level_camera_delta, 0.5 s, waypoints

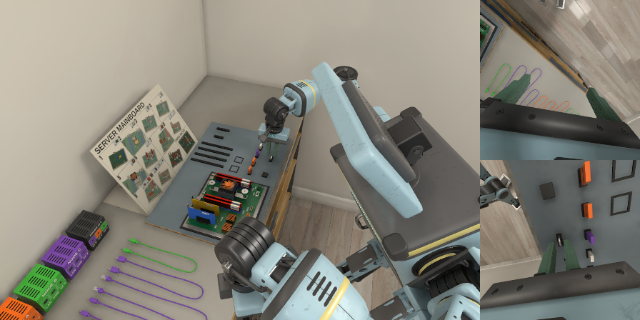R 132 896 980, 0 100 0, -95 0 32, 17. L 10 648 269, 0 100 0, 18 0 -98, 110. Base. Camera 947, 0 69 72, 100 0 0

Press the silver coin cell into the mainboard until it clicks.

R500519500500501500500 L500500500 B500500500
